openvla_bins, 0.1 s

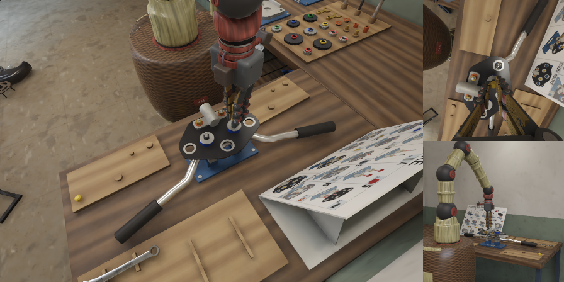R 57 -63 544, 6 57 82, 72 54 -43, 13. Camera 1422, -7 -57 -82

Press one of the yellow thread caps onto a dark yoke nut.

128 129 129 128 128 128 0
